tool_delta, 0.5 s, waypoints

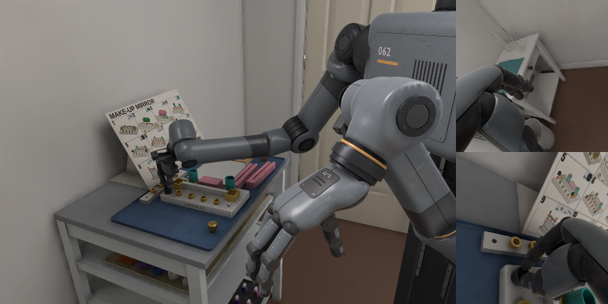R -214 503 962, -1 100 0, -57 0 82, 0, tips 16 38 123, 24 57 125, 6 44 71, -13 41 63. L 80 303 354, 0 100 0, 96 0 28, 96, tips 17 13 122, 29 -106 123, 6 -107 125, -18 -107 121. Camera 1346, -2 38 92, 100 4 0

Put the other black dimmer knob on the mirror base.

R475505458500500475518t501483501i501514500m500500503r500499503 L500499500500500500500
